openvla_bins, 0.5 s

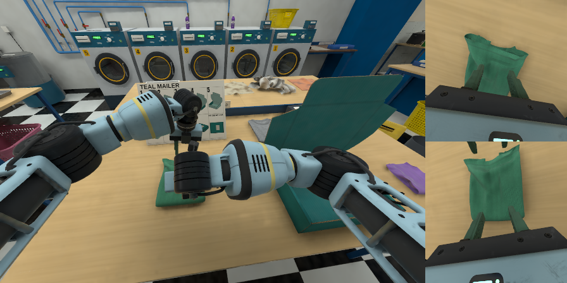R -90 138 459, -25 37 89, 96 -4 28, 52. L -111 41 569, -16 78 60, 97 2 22, 52. Base. Head 0 42. Camera 511, 0 -74 -67

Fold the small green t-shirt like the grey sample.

128 128 128 128 128 128 121 128 128 128 128 128 128 121 127 107 121 128 128
